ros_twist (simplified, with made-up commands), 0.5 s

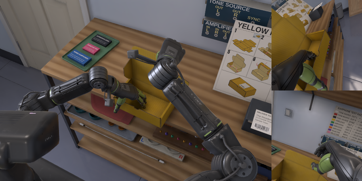R 600 -62 1053, 44 38 -81, 89 -7 45, 28, tips 15 26 124, 21 68 125, 4 68 125, -12 69 122, -28 71 109. L 507 37 800, -2 4 -100, -66 75 4, 96, tips 15 12 123, 21 -106 124, 4 -106 126, -13 -107 122, -28 -104 103. Base. Camera -51 -345 1704, 55 34 -76, 47 -88 -6

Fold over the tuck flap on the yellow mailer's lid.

right_twist: {linear: {x: 0.019, y: -0.003, z: -0.067}, angular: {x: 0.00, y: -0.03, z: 0.00}}
right_gripper: {position: 0.028}
right_thumb: {thumb_x: 0.000, thumb_y: 0.000, thumb_z: 0.000}
right_index: {index_x: 0.000, index_y: 0.000, index_z: 0.000}
right_middle: {middle_x: 0.000, middle_y: 0.000, middle_z: 0.000}
right_ring: {ring_x: 0.000, ring_y: 0.000, ring_z: 0.000}
right_little: {little_x: 0.000, little_y: 0.000, little_z: 0.000}
left_twist: {linear: {x: 0.001, y: 0.000, z: 0.000}, angular: {x: 0.00, y: 0.00, z: 0.00}}
left_gripper: {position: 0.096}
left_thumb: {thumb_x: 0.000, thumb_y: 0.000, thumb_z: 0.000}
left_index: {index_x: 0.000, index_y: 0.000, index_z: 0.000}
left_middle: {middle_x: 0.000, middle_y: 0.000, middle_z: 0.000}
left_ring: {ring_x: 0.000, ring_y: 0.000, ring_z: 0.000}
left_little: {little_x: 0.000, little_y: 0.000, little_z: 0.000}
cmd_vel: {linear: {x: 0.000, y: 0.000}, angular: {z: 0.000}}
